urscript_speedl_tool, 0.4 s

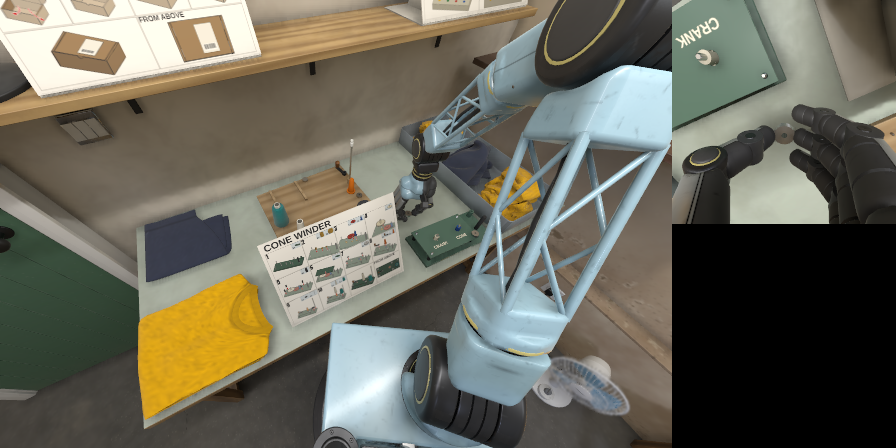R 268 711 581, 2 100 0, -100 2 4, 20, tips 0 -23 175, 30 17 177, 0 21 178, -30 19 177. Base. Camera 1596, 0 81 59, 100 0 0

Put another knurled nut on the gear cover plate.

speedl(in_tool([0.097, -0.051, -0.002, 0.00, -0.02, -0.72]), a=5)
rq_move(245)
set_thumb([0.000, 0.000, 0.000])
set_index([0.000, 0.000, 0.000])
set_middle([0.000, 0.000, 0.000])
set_ring([0.000, 0.000, 0.000])
set_base([0.000, 0.000, 0.000])
